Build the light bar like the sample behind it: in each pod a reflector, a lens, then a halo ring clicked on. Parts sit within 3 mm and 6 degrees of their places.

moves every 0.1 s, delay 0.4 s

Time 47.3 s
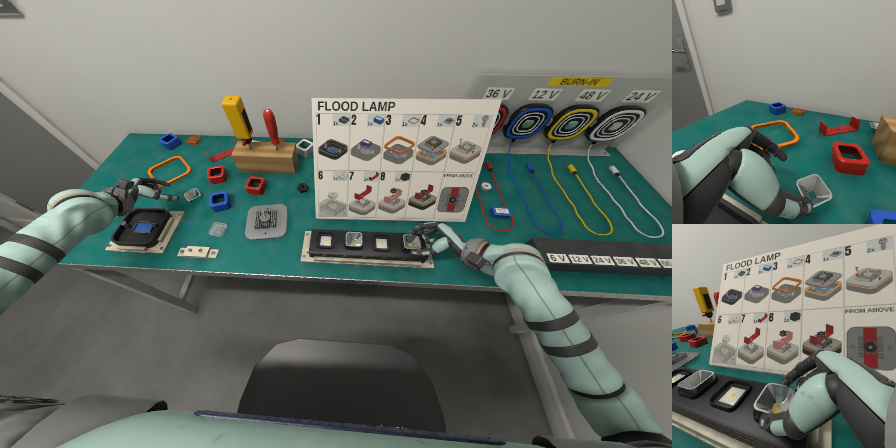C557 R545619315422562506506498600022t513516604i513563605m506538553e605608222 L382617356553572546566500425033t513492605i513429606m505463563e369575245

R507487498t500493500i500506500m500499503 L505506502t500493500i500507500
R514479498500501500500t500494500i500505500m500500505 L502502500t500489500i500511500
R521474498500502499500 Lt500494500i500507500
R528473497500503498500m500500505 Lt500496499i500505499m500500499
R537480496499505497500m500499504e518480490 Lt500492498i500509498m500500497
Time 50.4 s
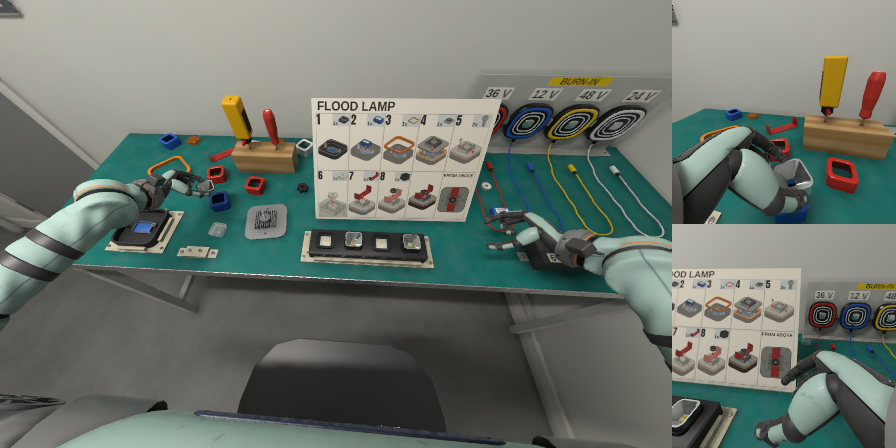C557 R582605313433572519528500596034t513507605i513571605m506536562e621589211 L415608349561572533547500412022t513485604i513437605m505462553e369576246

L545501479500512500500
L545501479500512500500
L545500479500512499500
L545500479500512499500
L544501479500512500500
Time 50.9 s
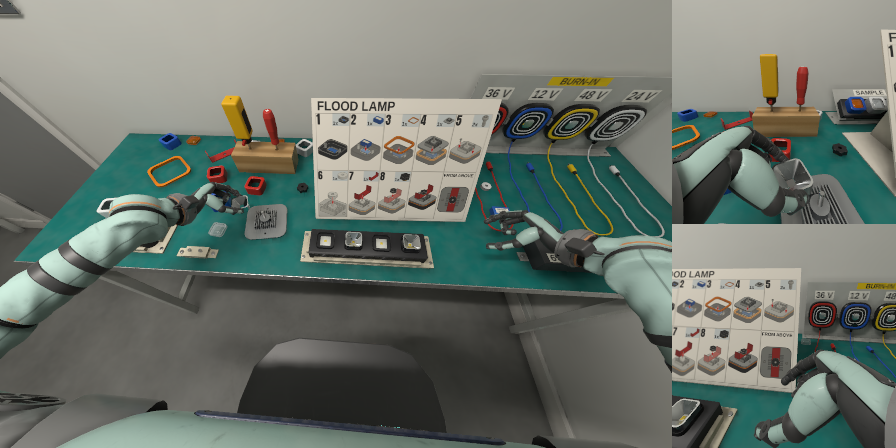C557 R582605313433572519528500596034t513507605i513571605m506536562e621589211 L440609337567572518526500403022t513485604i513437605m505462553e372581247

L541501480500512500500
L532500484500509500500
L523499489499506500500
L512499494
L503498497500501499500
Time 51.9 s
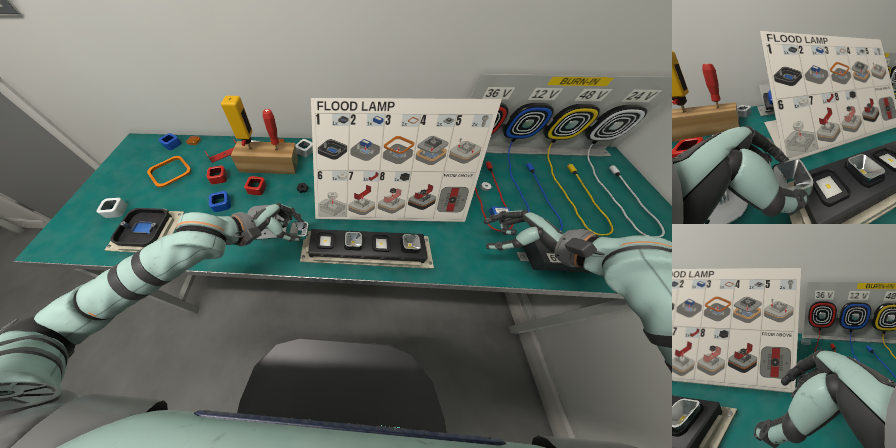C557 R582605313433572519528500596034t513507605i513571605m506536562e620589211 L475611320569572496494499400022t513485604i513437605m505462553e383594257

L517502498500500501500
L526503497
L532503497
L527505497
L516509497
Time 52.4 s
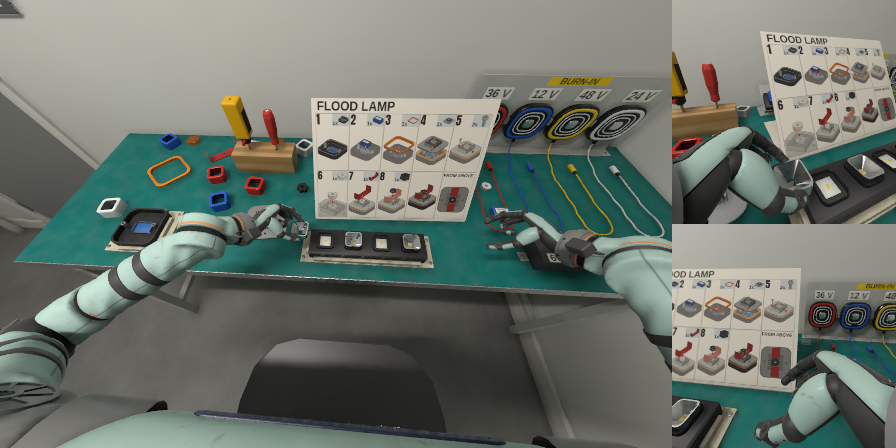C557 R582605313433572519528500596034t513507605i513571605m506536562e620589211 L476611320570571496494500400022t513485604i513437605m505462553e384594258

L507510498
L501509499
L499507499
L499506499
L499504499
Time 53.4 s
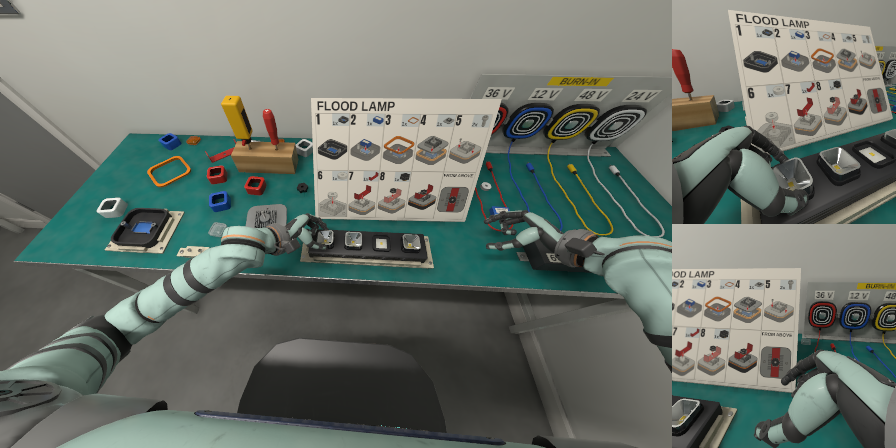C557 R582605313433572519528500596034t513507605i513571605m506536562e620589211 L490619319569572496494499400022t513485604i513438605m505462553e396605260

L500497499
L499497499
hold
L499499499
L499500499
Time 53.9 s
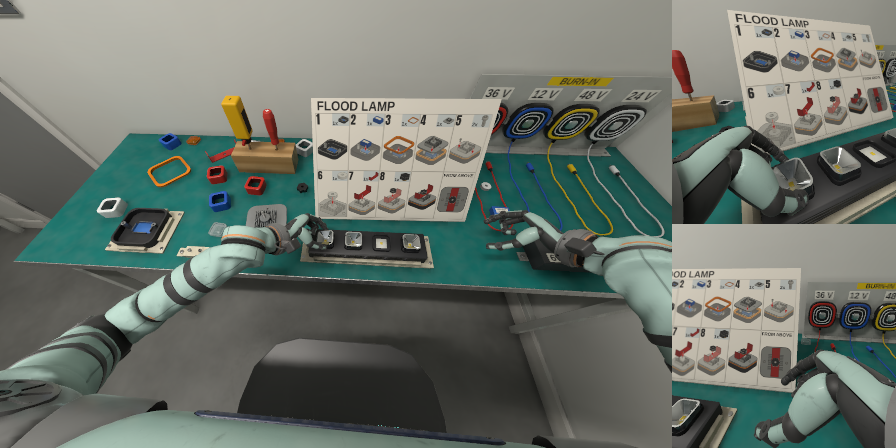C557 R582605313433572519528500596034t513507605i513571605m506536562e620589211 L490619319569572496494499400022t513485604i513438605m505462553e396605260

L499501499
hold
hold
hold
hold
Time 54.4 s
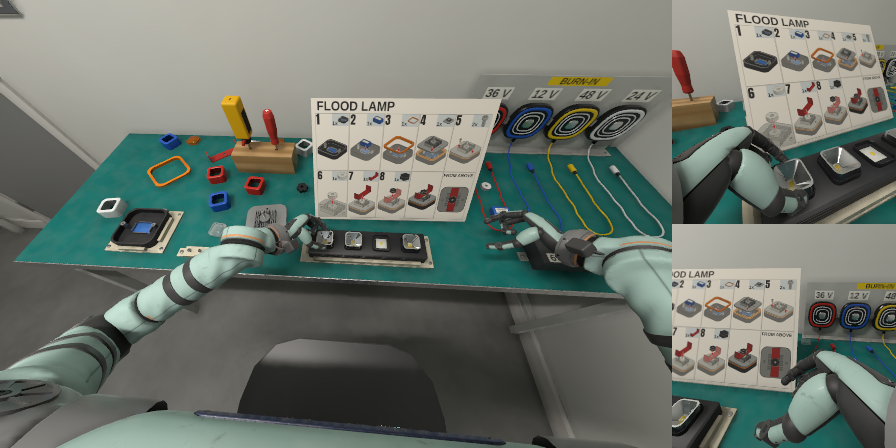C557 R582605313433572519528500596034t513507605i513571605m506536562e620589211 L490619319569573496494499400022t513485604i513438605m505462553e396605260

L499499500
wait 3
R499485499 L499498499t501493499i500507499
R500472499 Lt501500500i500501500
R499470499 L499497499t500501500i500499500
R499474499 L499497499t500502500i501499500
R499484499 Li500498500
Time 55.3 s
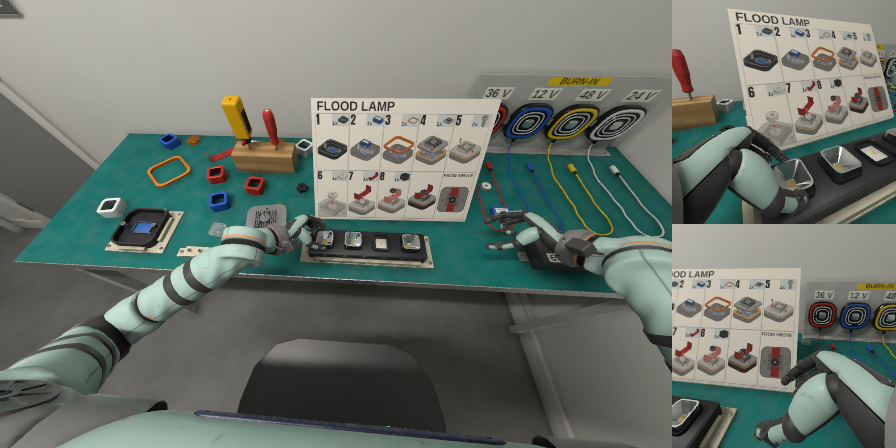C557 R582605313433572519528500596034t513507605i513571605m506536562e620589211 L490619319569573496494499400022t513485604i513438605m505462553e396605260

L498496499t500502500i500497500
L494490500t500505500i500494500m500501503
L490484500m500500505
R499498499 L486477499i500496500m500500505
L484472500i499498500m500500505
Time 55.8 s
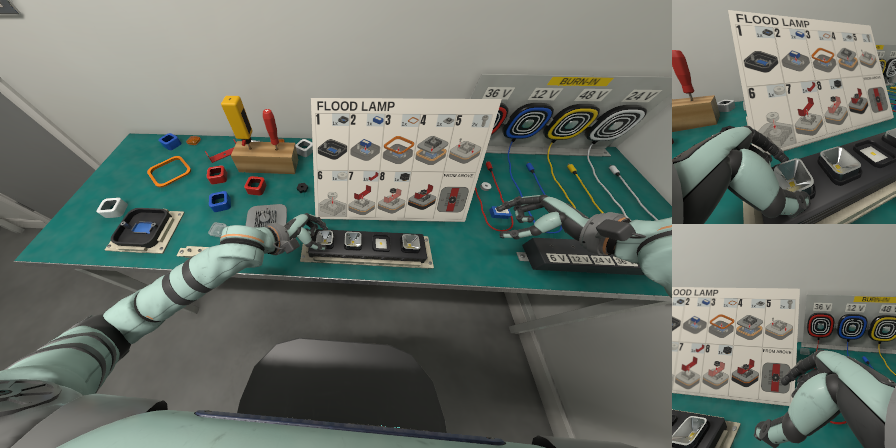C557 R582593313433572519528500596034t513507605i513571605m506536562e625581213 L490619319569573496494499400026t513487604i513435605m505462553e396605260

L487475500m500501504
L493481499m500501504
L497490499
hold
hold
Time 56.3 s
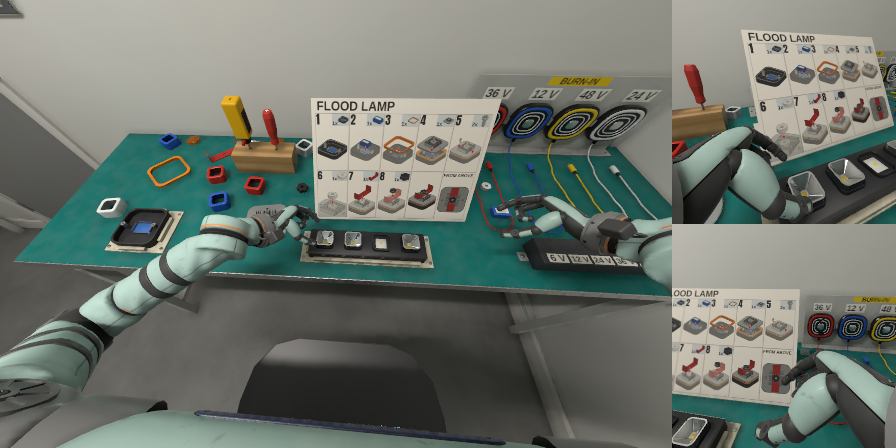C557 R582592313433572519528500596034t513507605i513571605m506536562e625581213 L484609319569573496494499400033t513492604i513429605m505462558e390599263

hold
hold
hold
R499498500
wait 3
R501498499501500499500
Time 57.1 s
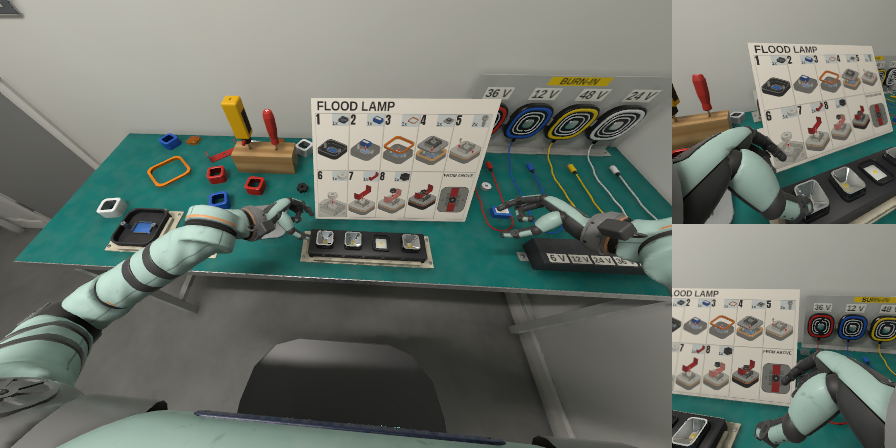C557 R582592313433572519528500596034t513507605i513571605m506536562e625581213 L482605319569573496494499400033t513492604i512429605m505463562e388596264

R507500504501499496500e498506505
R518503512502497491500e497509513
R530505521504495485500e496510520
R540508527504492480500e495512528 L500498500
R546510530504489476500e493513536
R548513532503484474500e491513543
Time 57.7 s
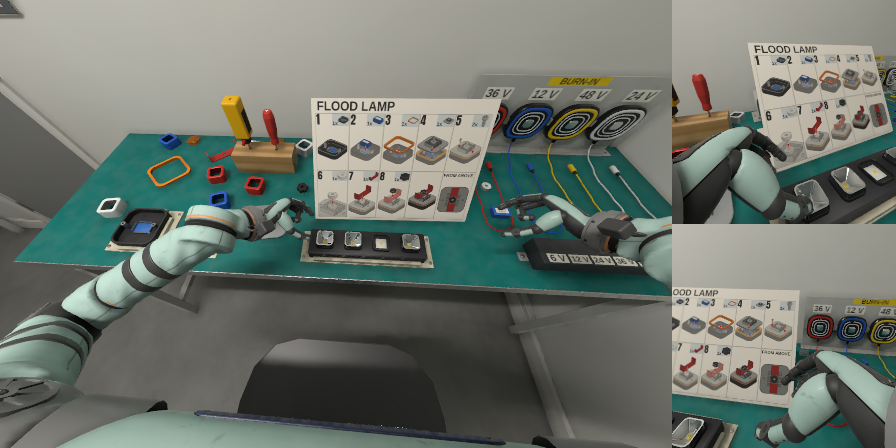C557 R583592313434573519527499596034t513507605i513571605m506536562e625582214 L482605319569573496494499400033t513492604i512429605m505463562e388596264

R545515533502479473500e488510551
R537516533501473473500e485506556
R526516531500467475500e482499559
R514515529501463478500e480494558
R502511528503460482500e479489555
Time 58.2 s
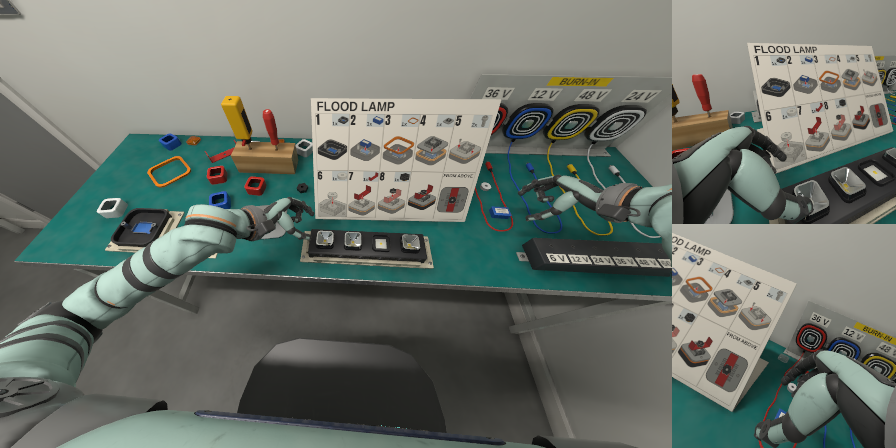C557 R604598327459590516509487599034t513507605i513571605m506536562e622589231 L482605319569573496494499400033t513492604i512429605m505463562e388596264

R492508525504458485500e478484551
R485504522505460488500e479482544
R482501518506464491500e481481536
R482499513506471494500e484484528
R486497508505480497500e488487519
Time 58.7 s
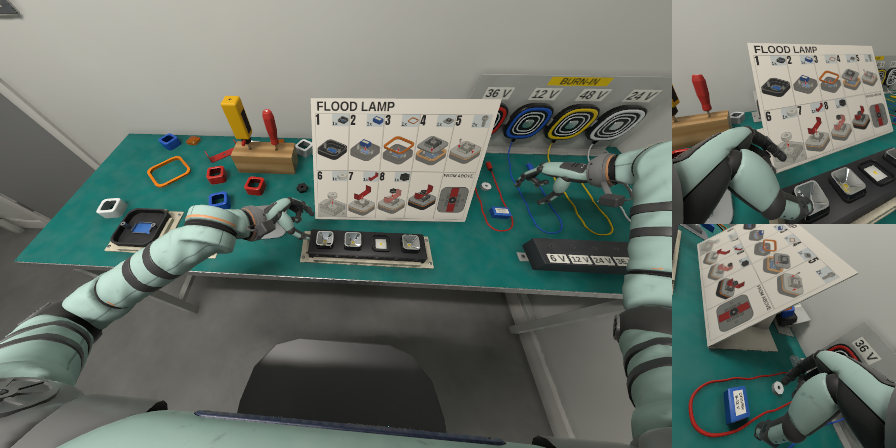C557 R620609345497600506439494579034t513507605i513571605m506536562e612587261 L482604319569573496494499400033t513492604i512429605m505463562e388596264

R492497503503489498500e494493511
R497497500501496499500e497497505
hold
R500498499500500500500
hold
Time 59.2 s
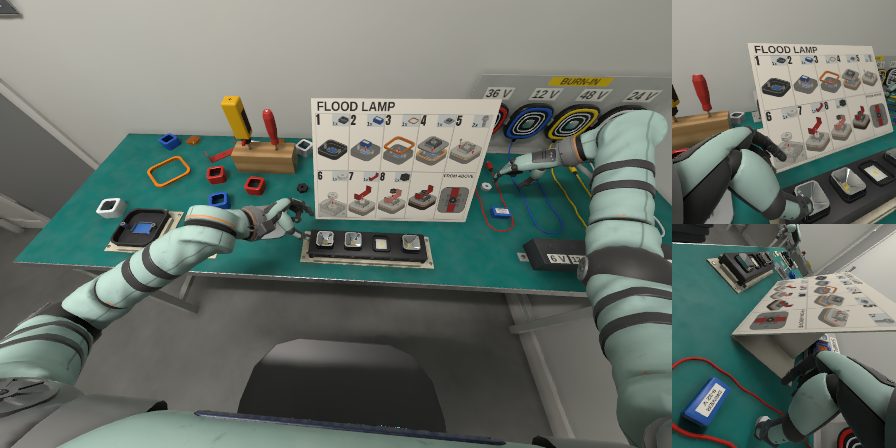C557 R613610355505598517405499532034t513507605i513571605m506536562e603579279 L482604319569573496494499400033t513492604i512429605m505463562e388596264

B501499501
B505491509
R499499499 B513479521
B521467534
B527459542
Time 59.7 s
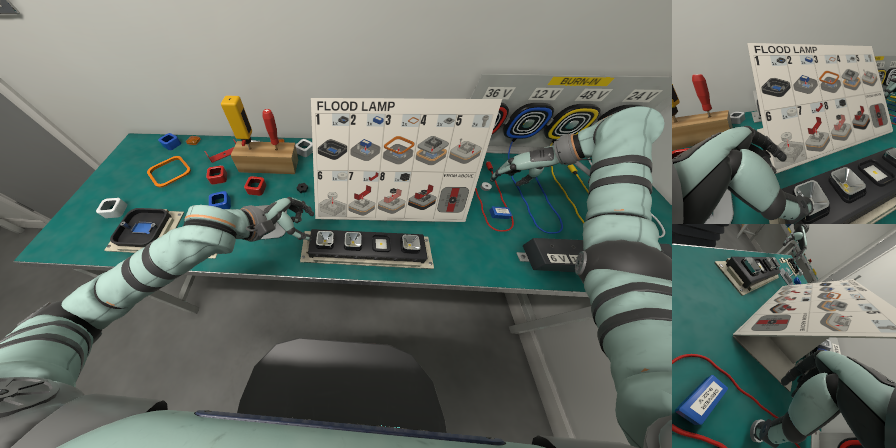C557 R611610356505598518403500526034t513507605i513571605m506536562e603578280 L482604319569573496494499400033t513492604i512429605m505463562e388596264

B529456544
R501499500 B527459542
B521467535
B513478522
B505491509
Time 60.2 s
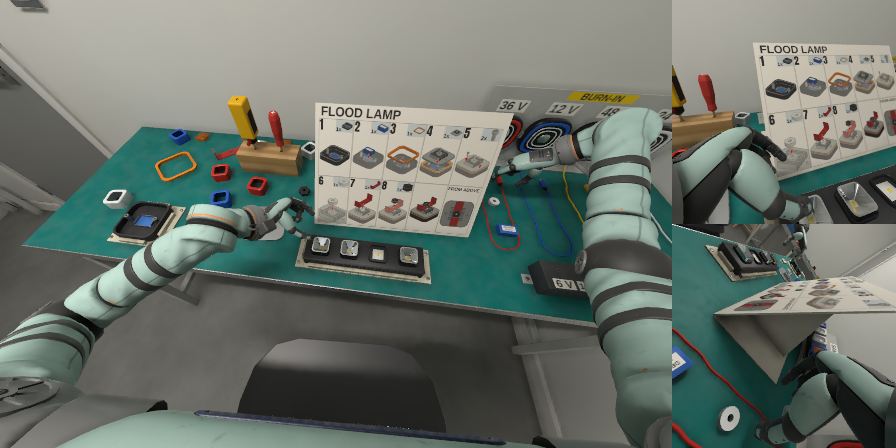C557 R612610356505598519403500526034t513507605i513571605m506536562e604578281 L483605320569572496494499400033t513492604i512429605m505463562e389596265

hold
hold
hold
L502500501500500500500
hold
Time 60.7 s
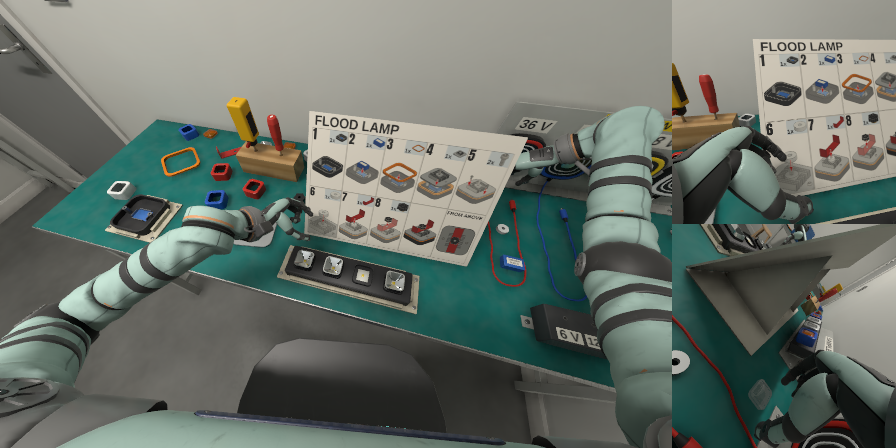C557 R610611355505598518403500526034t513507605i513571605m506536562e601578278 L481604318568573495494499400033t513492604i512429605m505463562e386596262

hold
hold
R497497498i500499500
R490500501502501499500t500502500i500497500
R483503504504502499500t500507500i500493500m500500499
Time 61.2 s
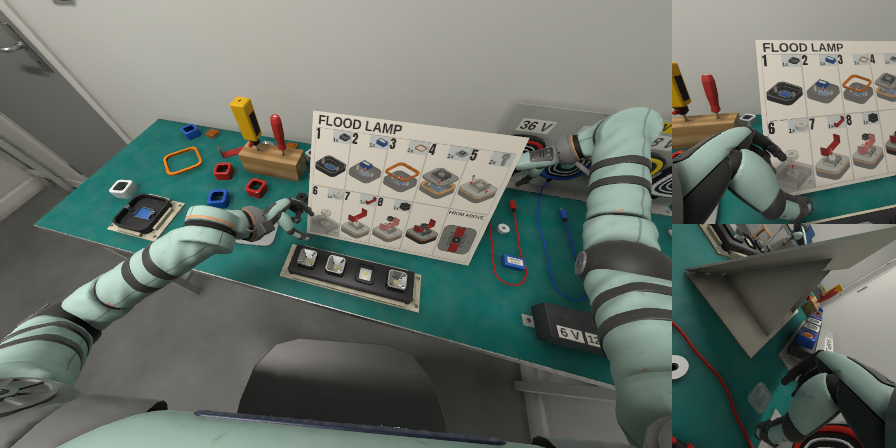C557 R611610356505598518403500526034t513507605i513571605m506536562e603578280 L482605319569572496494499400033t513492604i512429605m505463562e388596263

R483503504504502499500t500502500i500498500m499500500
R485501503504501499500i500502500
R491500502
R497499500
hold
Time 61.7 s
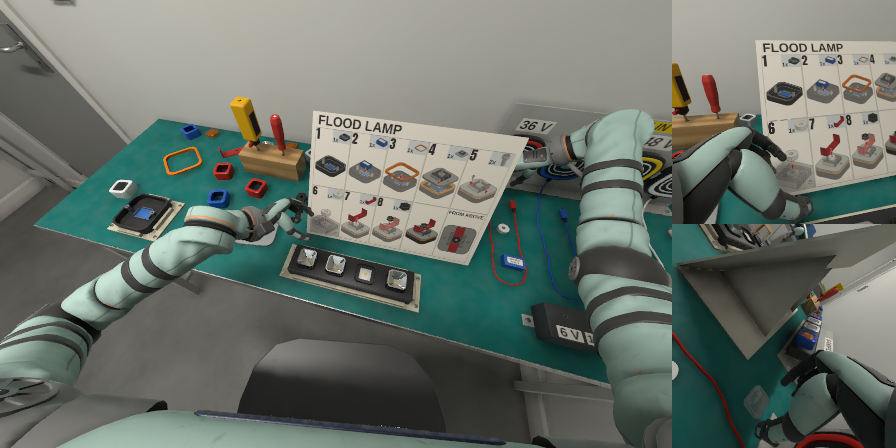C557 R608611357506598521404500527031t513509605i513568605m506536562e602582279 L482605319569572496494500400033t513492604i512429605m505463562e388596263

hold
R499507501
R499516504
R498520506
R498521506
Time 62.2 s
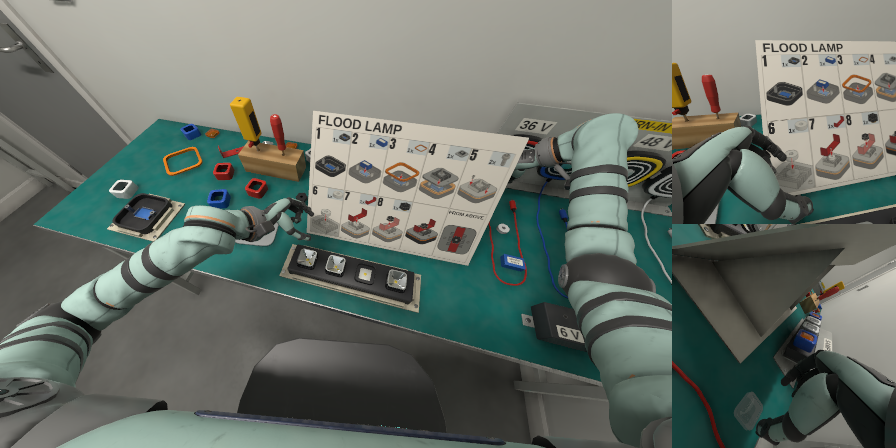C557 R604612358507597524404500528031t513509605i513570605m505536562e600585278 L482605319569572496494500400033t513492604i512429605m505463562e388596263

R498519506
R498516505
R499513503
R499509502t500503500i500497500
R499505501t500505500i500491500
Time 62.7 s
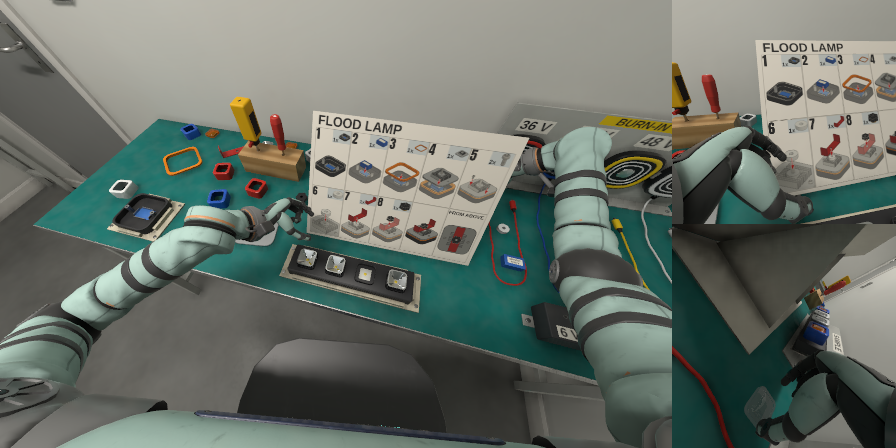C557 R603622361507597524404500528031t513509605i513570605m505536562e598585280 L482605319569572496494500400033t513492604i512429605m505463562e388596263

Ri500495500
R499499499t500504500i500495500
Rt500501500i500496500
Rt500504499i500494499
Rt501509498i501490498m501500498
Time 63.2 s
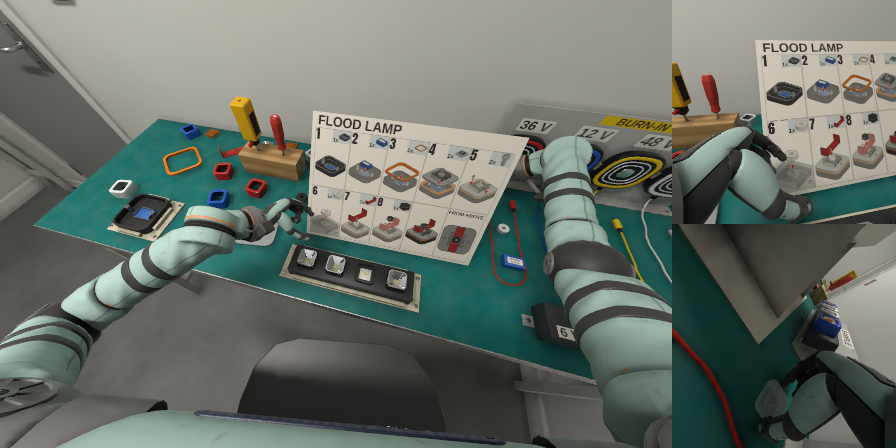C557 R603629364507597524404500528026t513512605i513565605m505536562e595583282 L482605319569572496494500400033t513492604i512429605m505463562e388596263

R500496498t501514497i502487497m501500497
R500487495t501514498
R501477491t500514498i501487498m500500497
R502471489m500500497
R503468488t501514498
R507471487499499501500m500500497
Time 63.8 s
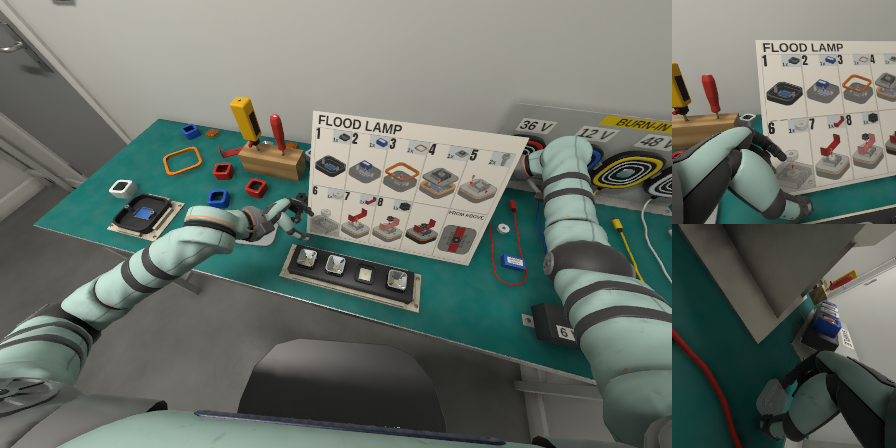C557 R603628363507597524404500528022t513514604i513562605m506536560e595583282 L482605319569572496494500400033t513492604i512429605m505463562e388596263

R512476487497499501500
R516483488496499501500
R517490490495499501500i502486497m500500498
R510495494
hold
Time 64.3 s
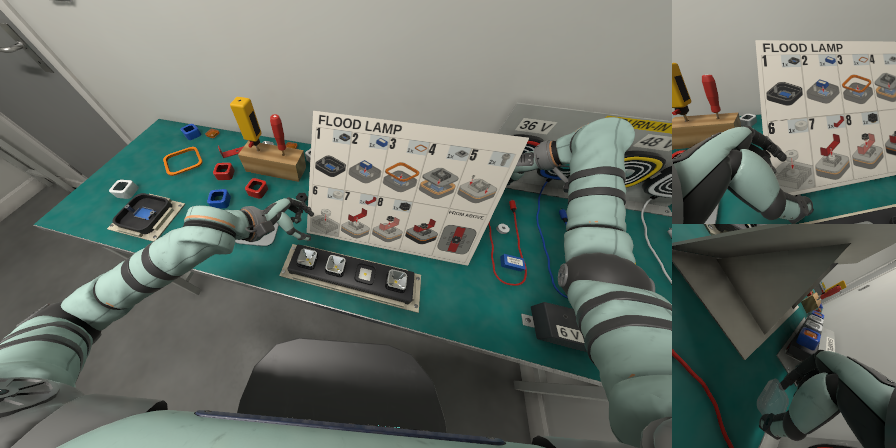C557 R606613358507597524404500528022t513515604i512562606m506536556e600584278 L482605319569572496494500400033t513492604i512429605m505463562e388596264

hold
R499498499500500500500m500501499
hold
hold
B494506494
B485517485
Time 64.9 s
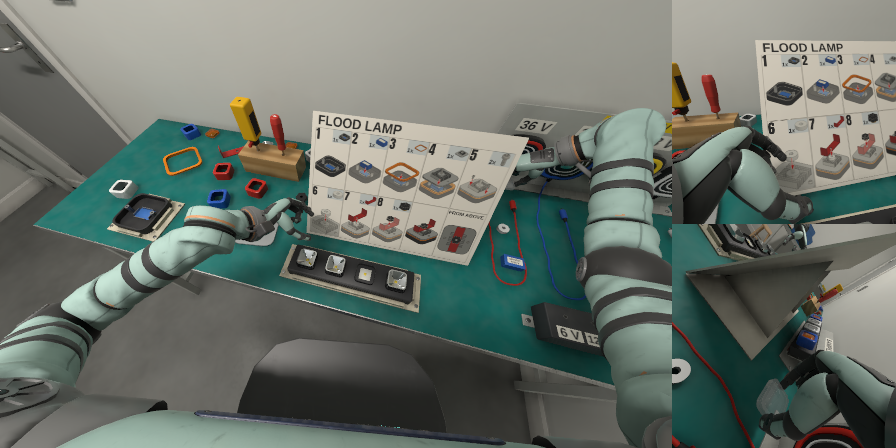C557 R611610355505598518404500527022t513515604i513562605m506537554e604580278 L482605319569572496494500400033t513492604i512429605m505463562e388596263

B475527475
B468535468
B463541464
B463542463
B466539465
B472532471
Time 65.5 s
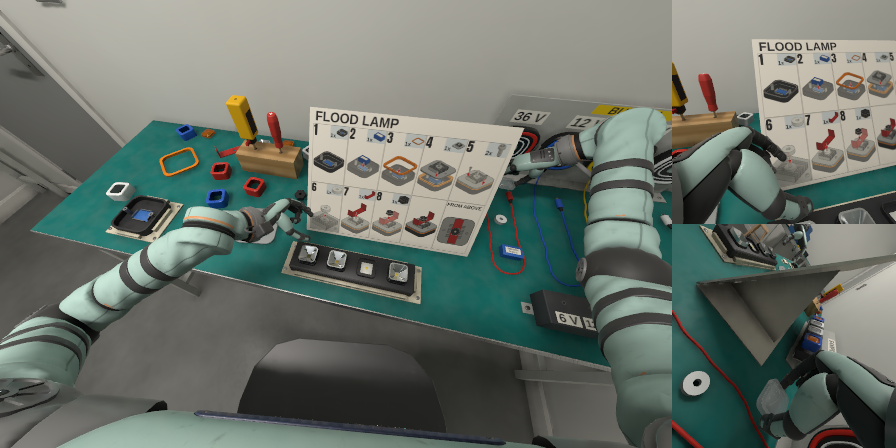C557 R610611354505598518404500527023t513515604i513562605m506537553e602580276 L481605318569573495494499400033t513492604i512429605m505463562e385596261

R502502502 B480522480
B490511490
hold
hold
hold
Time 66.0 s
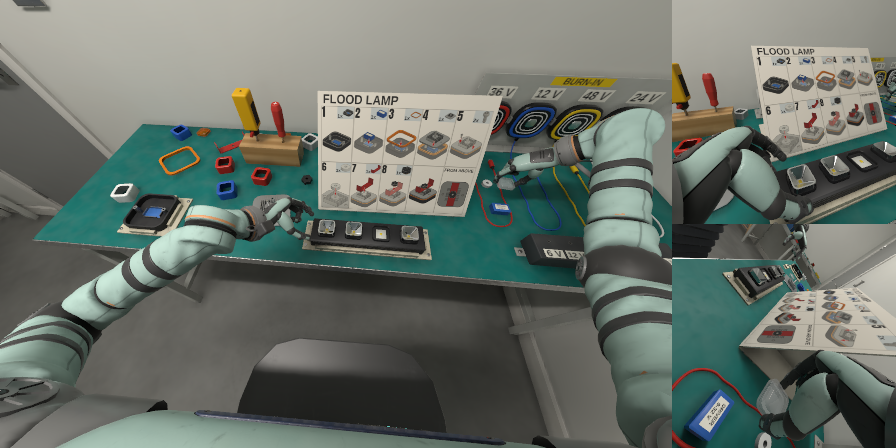C557 R612609355506598519404500527023t513515604i513562605m506537553e605579280 L483604320569572496494500400033t513492604i512429605m505463562e389596265

hold
hold
hold
hold
hold
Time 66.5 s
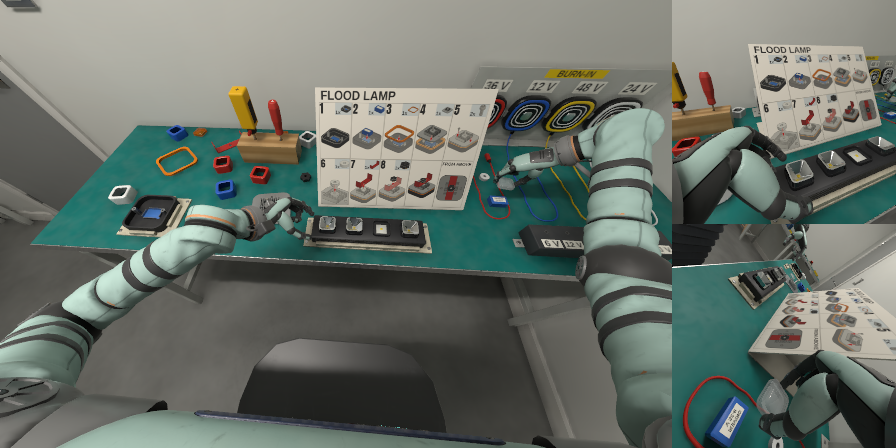C557 R611611355505598518404500527023t513515604i513562605m506537553e603579278 L482605319569573495494499400033t513492604i512429605m505463562e387596263

hold
hold
R499493498e501493500 L499494498e500496500
R499484498e503481498 L499486498e500487499
R499476498501500500500e502470497 L500478498501500500500e500478499
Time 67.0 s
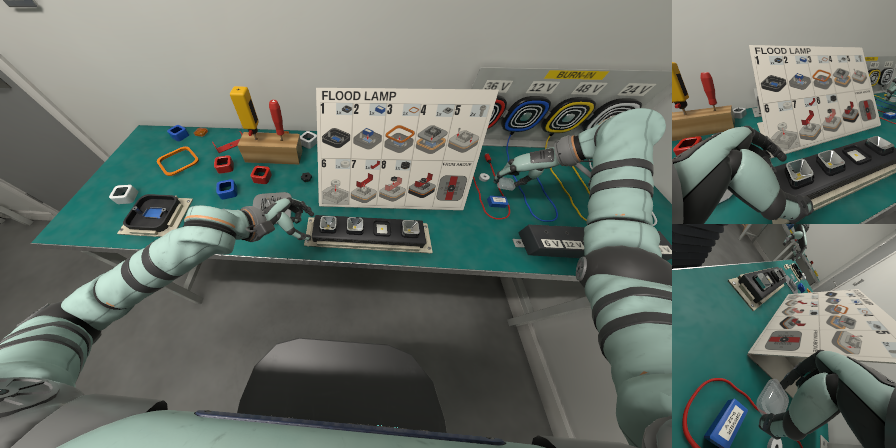C557 R611610355505598518404500527023t513515604i513562605m506537553e604580278 L482605319569572496494500400033t513492604i512429605m505463562e388596264

R499474498e500466499 L500475498e501474499
R500475498e497466501 L499476499e501475499
R500480499e495469502 L499480500e501477498
R499488499e493474503 L500488500499500500500e502482496
R499497499e496487503 L500496500
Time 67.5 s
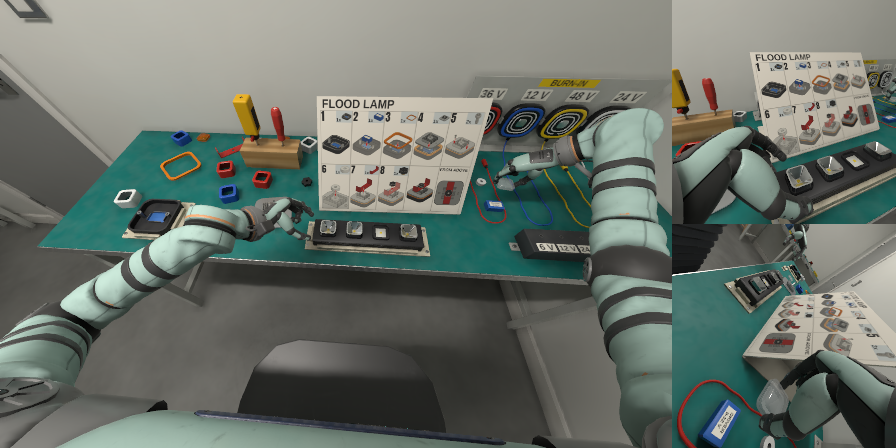C556 R611609357505598519404500527023t513515604i513562605m506537553e605577279 L483604321569572496494500400033t513492604i512429605m505463562e388595265

hold
hold
hold
R499497499500500500500 L499498499
R496497498500502500500
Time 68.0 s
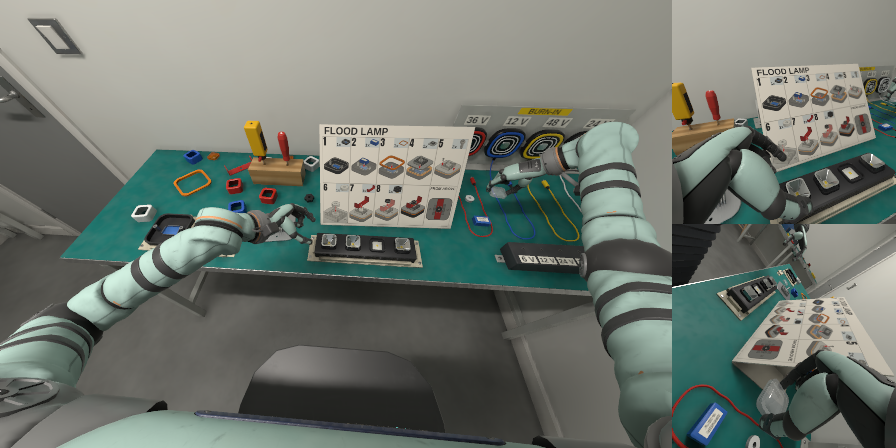C553 R612613362505598519404500527023t513515604i513562605m506537553e604575285 L483607327569572496494500400033t513492604i512429605m505463562e389596269

R487498495500506499500
R477501491500510499500
R468503488500514500500
R462503487501517500500
R460503486501518500500
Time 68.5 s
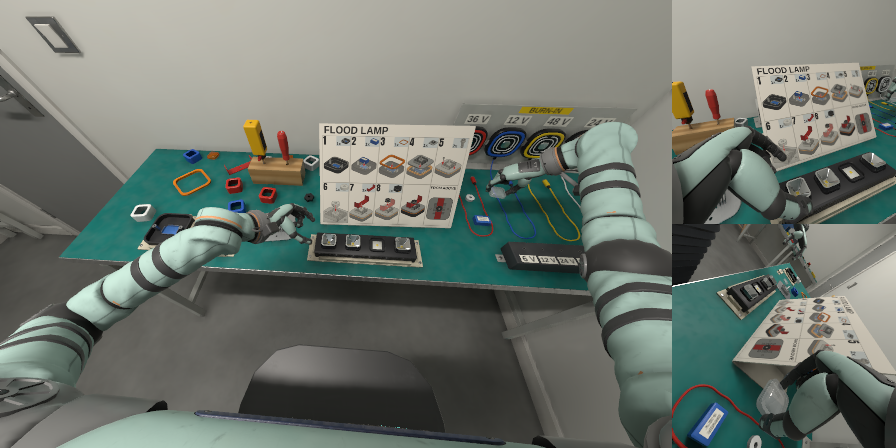C553 R611612362505598519404500528023t513515604i513562605m506537553e604575284 L483607326569572496494500400033t513492604i512429605m505463562e389596269

R460503486501517500500e493526481
R460503487500517500500e490523485
R460504487500518500500e489519488
R461504487501518500500e487517490
R461503487501517500500e484517493
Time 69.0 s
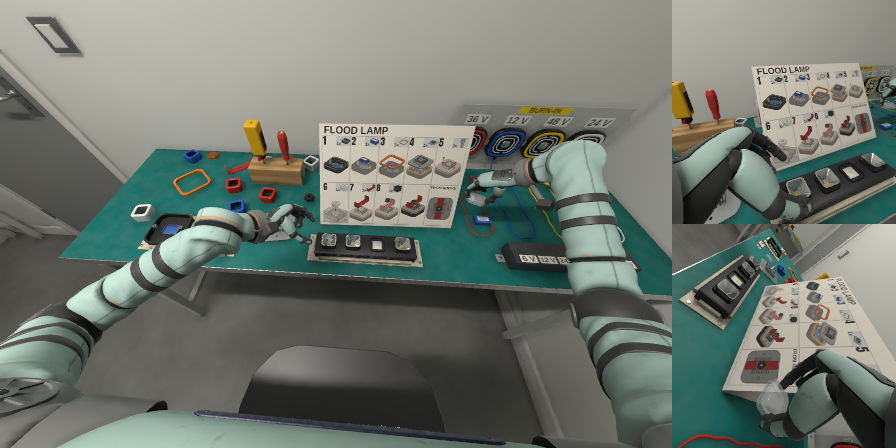C553 R594615356512598517415502553023t513515604i513562605m506537553e605592270 L483607326569572496494500400033t513492604i512429605m505463562e389596269

R461504487500517500500e480516497
R461504487500517500500e477516500
R461503487500517500500
R461503487500518500500
R461503487501518499500
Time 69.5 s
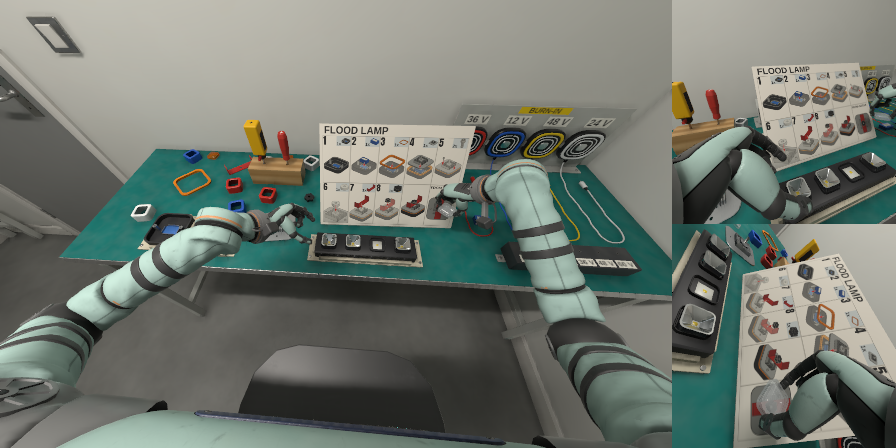C553 R573617349519597513438502578023t513515604i513562605m506537553e598603263 L483607326569572496494500400033t513492604i512429605m505463562e389596269

R461504487501518499500
R461504487500518500500
R461503487500517500500e461507503
R462503488500517499500e469501506
R466503489501516499500e472499507
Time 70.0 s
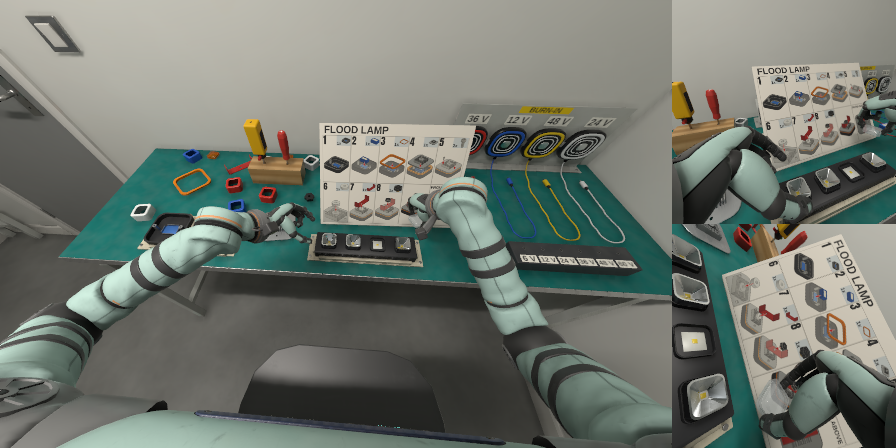C554 R551620342523597507467501595023t513515604i513562605m506537553e583612263 L483607326569572496494500400033t513492604i512429605m505463562e389596269

R474502491501513499500e474500503
R482501493500509500500e478501500
R491499496
R499499498
hold
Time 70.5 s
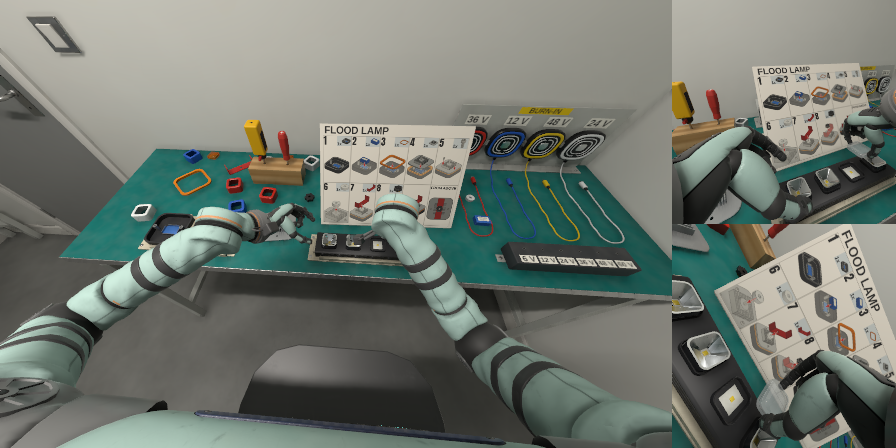C553 R531623336525597499500501600023t513515604i513562605m506537553e564615265 L483607326569572496494500400033t513492604i512429605m505463562e389596269

hold
hold
hold
R501499499
R502499499
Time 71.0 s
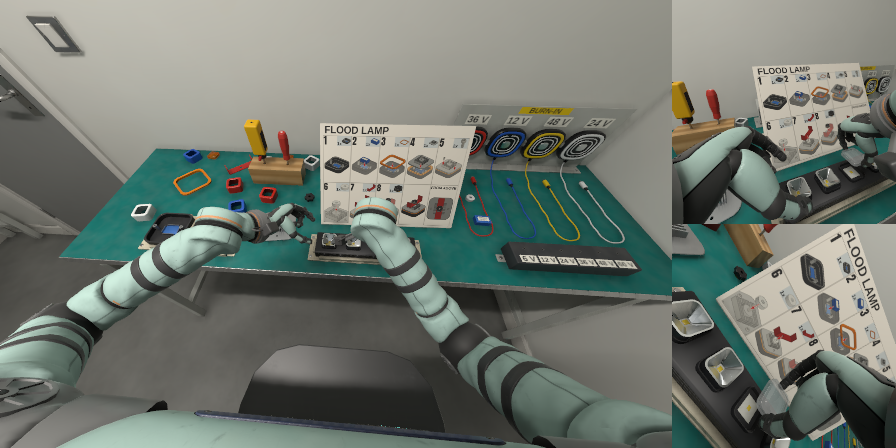C553 R526623334525597497508501600023t513515604i513562605m506537553e558615265 L483607326569572496494500400033t513492604i512429605m505463562e389596269

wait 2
R490501500501500500500
R479503501
R473505502501500499500
R471506502
R477506501501500500500
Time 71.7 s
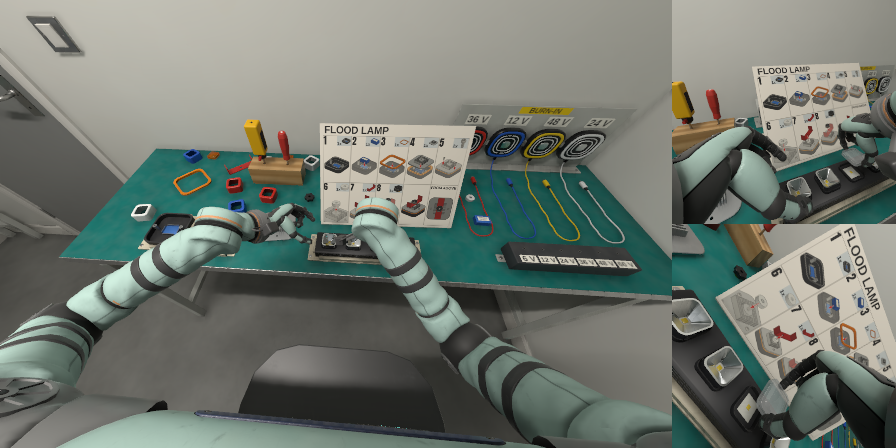C553 R526623334525597497508501600023t513515604i513562605m506537553e558616265 L483607326569572496494500400033t513492604i512429605m505463562e389596269

R484507500e496496506
R492508499
R499509499
R501508499
R501506499
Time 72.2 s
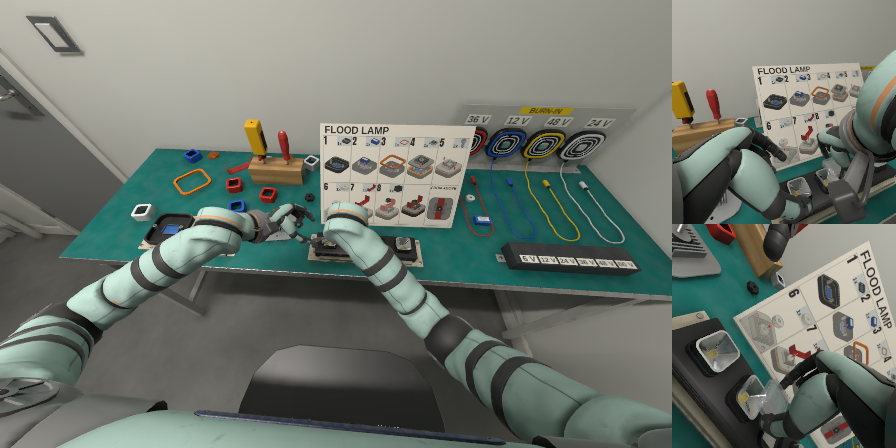C553 R513627336527596499508499600023t513515604i513562605m506537553e551614267 L483607326569572496494500400033t513492604i512429605m505463562e389596269

hold
Rt502513498
hold
hold
Rt501507499i500493499
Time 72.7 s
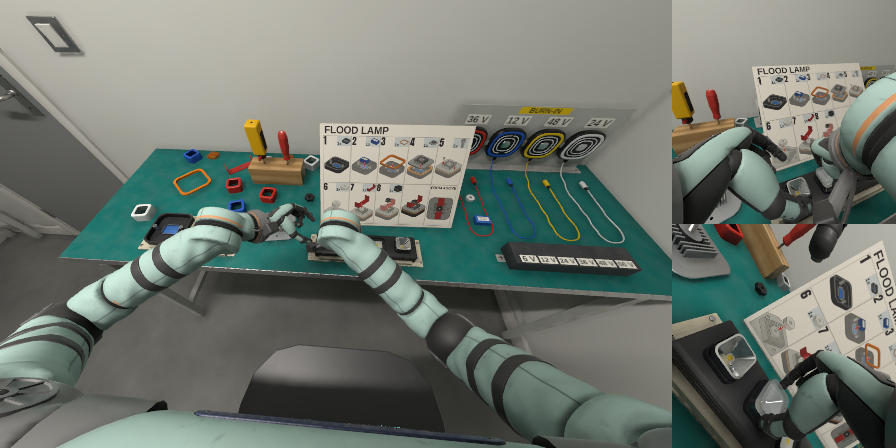C553 R510632336526596499508499600023t513515604i513562605m506537553e552613268 L483607326569572496494500400033t513492604i512429605m505463562e389596269

R501498499t499500500i500500501
Rt500499500i500501500
R501498499t500498500i501501500
R501497499t500498500i500502499
R502496499t500497500i500503500
R508488498t500494500i500507500m500499503
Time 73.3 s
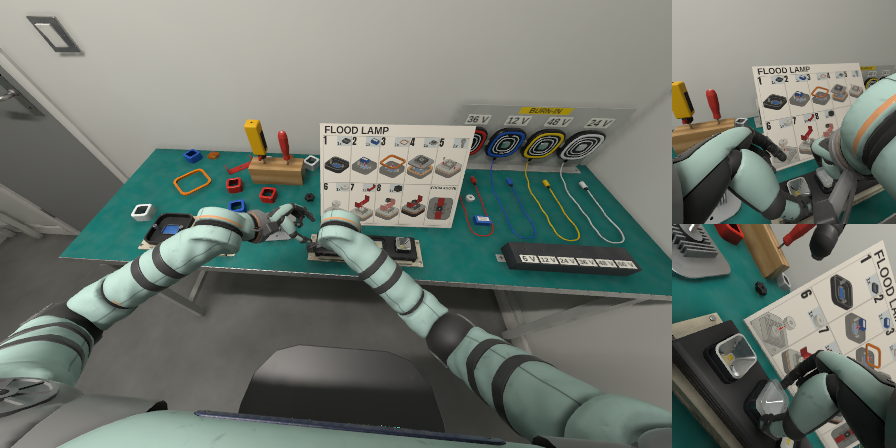C553 R510632336526597499508499600024t513514604i513563606m506537553e552613268 L483607326569572496494500400033t513492604i512429605m505463562e389596269

R517481497t500496500m500500505
R526478494501501502500m500500506
R534478490502503504500m500500505e515507489
R541485485504506508500m500500505e524511481
R548493480505508511500e537512474
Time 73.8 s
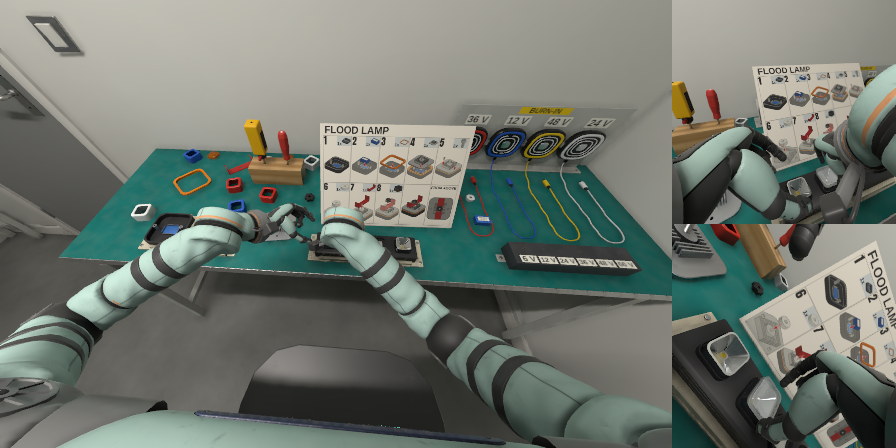C553 R513629336526597499508499600031t513509605i513569606m506537554e552614268 L483607326569572496494500400033t513492604i512429605m505463562e389596269

R550497478505508512500e546509471
R550497477506509512500e546505467
R551498477506509512500e542503461
R550498477505508512500e540500457
R549498477505508513500e539495454
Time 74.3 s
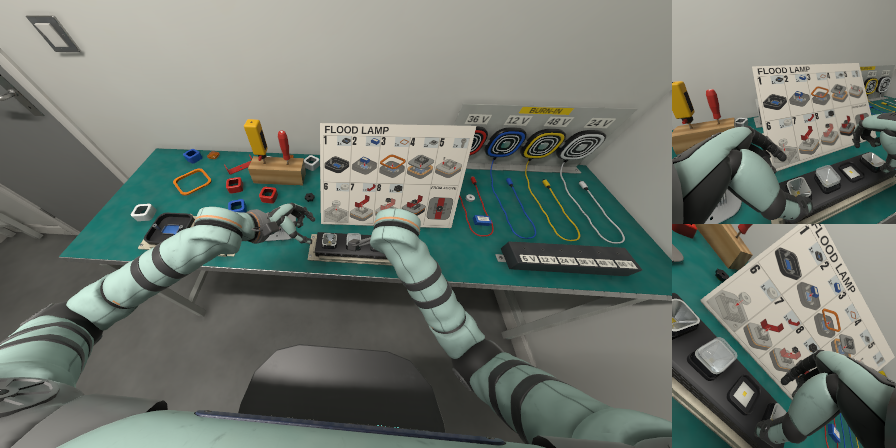C553 R533621329512599504517494598034t513508604i513571606m506537562e563618259 L483607326569572496494500400033t513492604i512429605m505463562e389596269

R550498477505509513500e537491451
R550498477505509512500e532487448
R549498477505509512500
R548498477506508512500
R548499477506508512500
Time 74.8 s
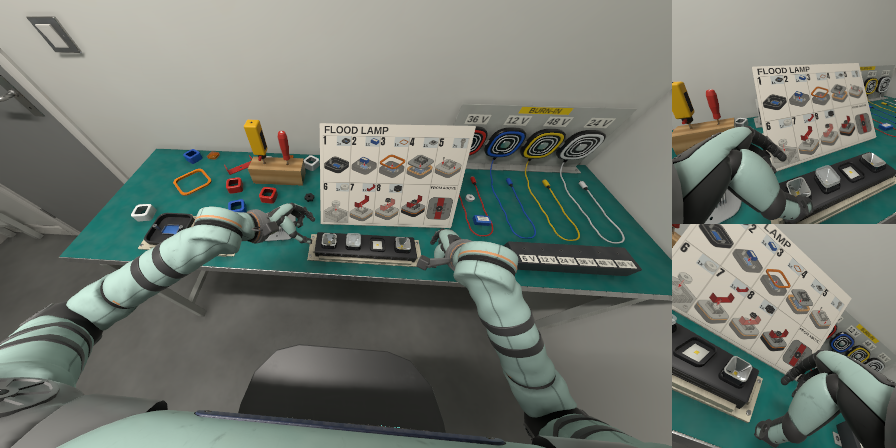C553 R560621317489598514535490593034t513508604i513571606m506537562e587619236 L483607326569572496494500400033t513492604i512429605m505463562e389596270

R549499477506509512500
R548498478506509512500
R548498478505509512500
R548499477505508512500e498482468
R547499477506508513500
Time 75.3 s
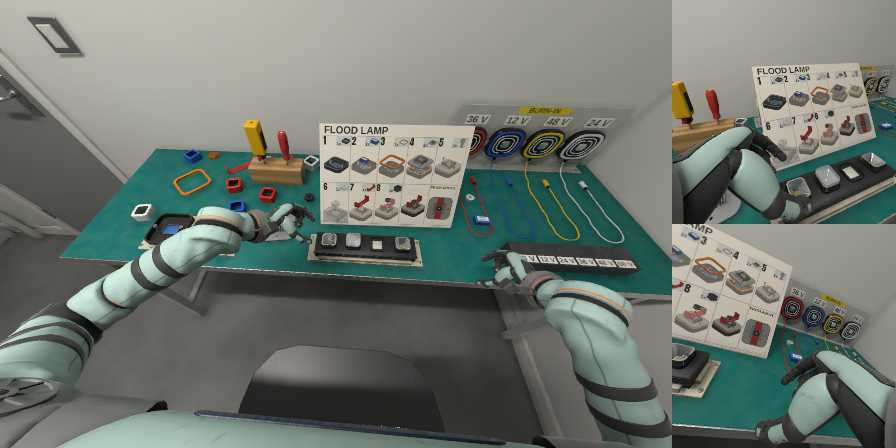C553 R586620305469591528551492585034t513508604i513571606m506537562e600609207 L483607327569572496494500400033t513492604i512429605m505463562e389596270

R545498478506509512500
R537498482505507509500
R525498488503505506500
R512499494
R503499498
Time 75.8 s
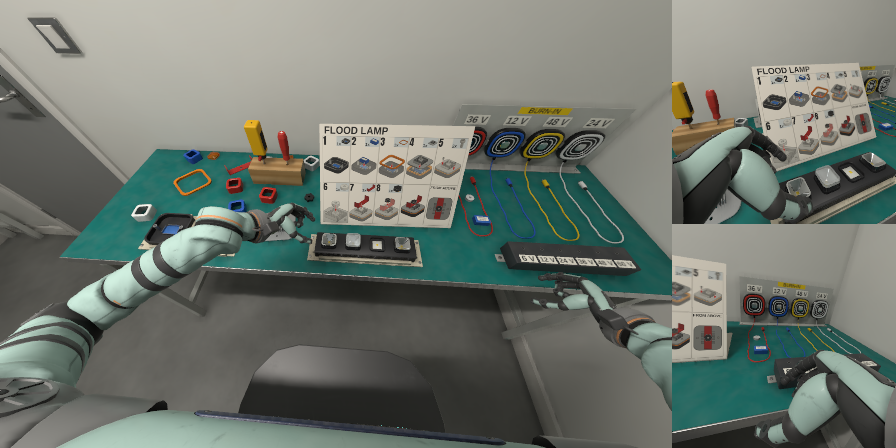C553 R613619293454578543566498575034t513508604i513571606m506537562e601598187 L483607327569572496494500400033t513492604i512429605m505463562e389596270

hold
hold
hold
hold
R498499499
R498499500
